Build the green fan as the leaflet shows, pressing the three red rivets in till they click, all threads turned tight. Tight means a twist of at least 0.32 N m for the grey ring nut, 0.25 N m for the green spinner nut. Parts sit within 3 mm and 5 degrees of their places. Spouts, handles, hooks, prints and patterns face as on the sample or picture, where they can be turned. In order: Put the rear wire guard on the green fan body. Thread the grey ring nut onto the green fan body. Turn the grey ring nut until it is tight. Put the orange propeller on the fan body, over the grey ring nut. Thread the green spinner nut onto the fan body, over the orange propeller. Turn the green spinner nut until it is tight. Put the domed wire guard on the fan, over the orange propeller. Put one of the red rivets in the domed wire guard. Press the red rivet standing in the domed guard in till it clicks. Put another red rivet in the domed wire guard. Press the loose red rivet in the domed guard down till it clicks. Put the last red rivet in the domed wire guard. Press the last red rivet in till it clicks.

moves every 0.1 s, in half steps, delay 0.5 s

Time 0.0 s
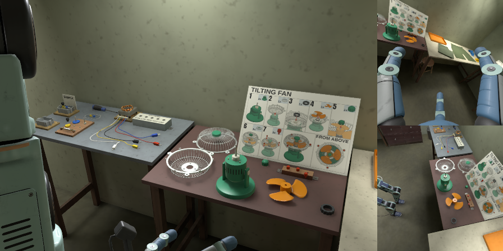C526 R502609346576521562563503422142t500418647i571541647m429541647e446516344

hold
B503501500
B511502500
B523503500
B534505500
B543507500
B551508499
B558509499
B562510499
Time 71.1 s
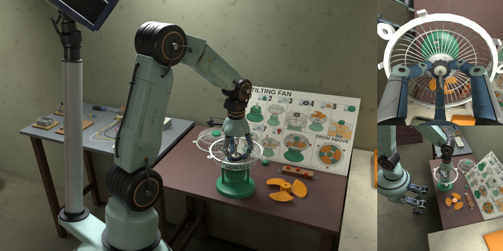C526 R535664515498600500574502567039t500473646i524514646m476514646e482550467

R500508500500504500500
R500508500500522500500
R502508501500544500500
R500506500499554502500m535477474
R499506502499552502500i460484473m531475475
R500506504500534500500i457487473m528472476
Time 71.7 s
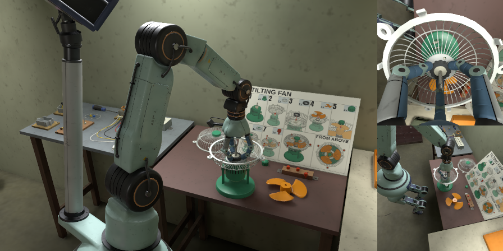C526 R535664515498600500575501567036t500475645i523513645m477513645e482550467

Ri455490473m525471477
hold
Ri454491473m524470477
R502506501
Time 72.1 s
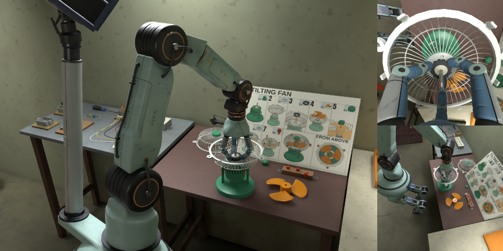C526 R535664514498600499591502541036t500475645i528507645m483518644e482550467

R502506501498506499500i454491473m525469477
R500506500498516499500
R500506500498524499500t501529484i453492472m524468476
R500506500500518500500
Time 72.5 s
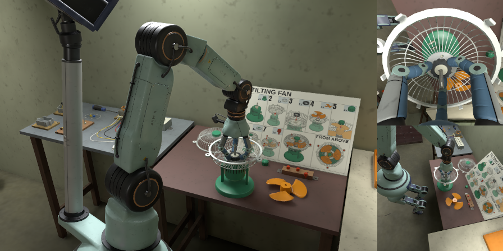C526 R535664515498600500595502533036t500474645i528508645m483517644e482550467

Rt501529484i452493472m523466476
R501506498498506499500
Rt501529484i452494472m523466476
hold
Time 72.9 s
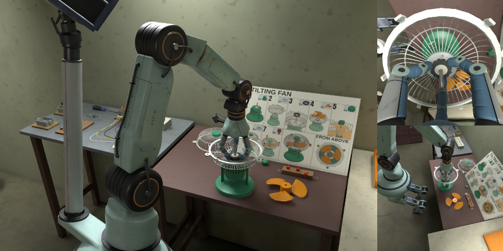C526 R535664515498600500596502527036t500475645i528508645m483517644e482550467

Rt501529484m524466475
Rt501529484i453492471
hold
Rt501529484m528467474
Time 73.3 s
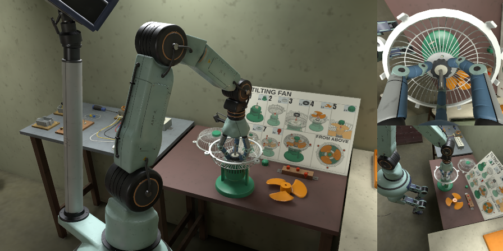C526 R535664515498600500597502523036t500475645i527509645m482516645e482550467

Rt501529484i457490472
Rt501529484i458489473
Rt501529484m532470473
Rt501529484i461487474
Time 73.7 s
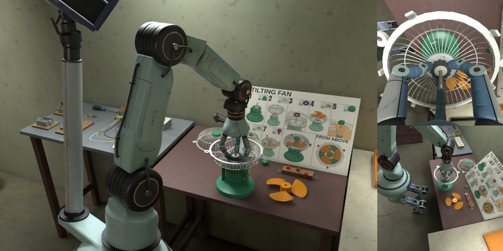C526 R535664515498600500597502523036t500475645i524513645m478514645e482550467

Rt501529484m534472473
Rt501526486i466483477m534476476
R498504499t501512495i483493492m516488492
R498500499t500499500i501500500m501500500
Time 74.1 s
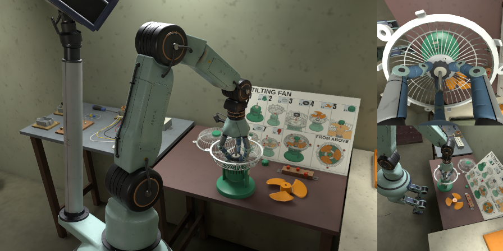C526 R535664515499600499597502523036t500475645i520515645m474511645e482550467

Rt500497500i503501500m499501500
R499500497t500496500i504502500m497502500
Rt500490501i509504501m494505501
Ri511503501m493506500
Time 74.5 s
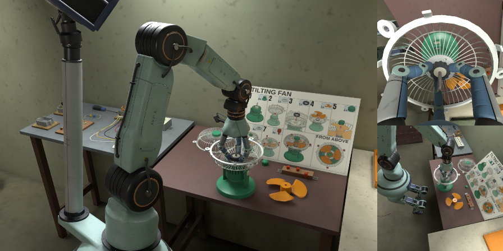C526 R535664515499600499597502523036t500475645i519516645m473510645e482550467

Rt500493501m496505500
Rt500497501i505500501m499503500
Rt500501501i500498501m502501501
R502498501500506500500t500511501i491494501m510495501
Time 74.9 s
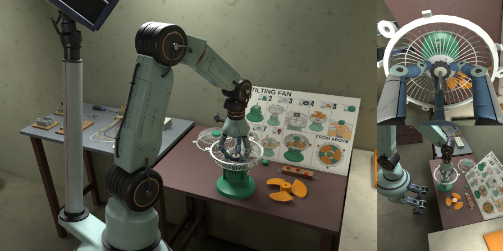C526 R535664515498600499598502522044t500471645i523518645m471513646e482550467

R503496499500512500500t500512500i490494500m510495500
R503496499500510500500t500502500i496497500m505497500
Rt500508497i489494496m511494496
Rt500516493i481489491m519489491
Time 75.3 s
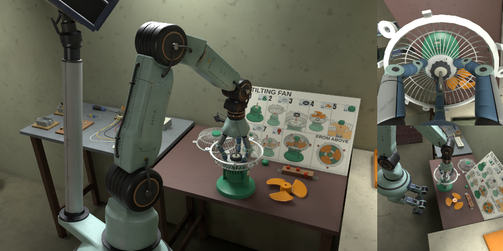C526 R535664515498600499598502521060t500463646i533520646m466519646e482550467

Rt500523490i473485485m527485485
Rt500523490i472484484m528484484
Rt500523490m528484484
R500502500
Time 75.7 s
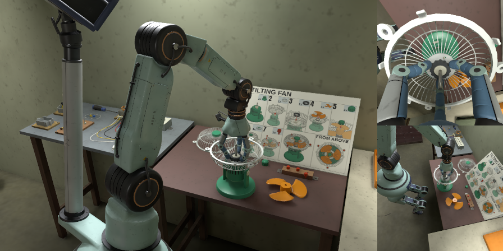C526 R535663514498600499599502515043t500471647i525515647m474515647e482550467

R500508500t500522490
R500508500500512500500
R500508500500526500500
R500508500500534500500
R502506501500538500500i472487485m525482485
R501506503500528500500
Ri468492485m520479487
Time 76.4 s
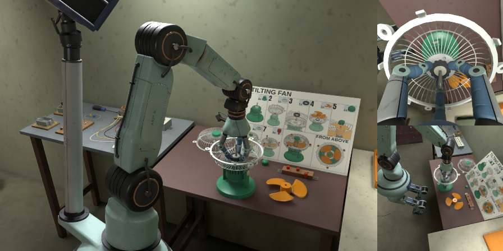C526 R535664514498600499599502515037t500474646i522513646m476514646e482550467

hold
Ri467493485m518478487
hold
R502506501500514500500
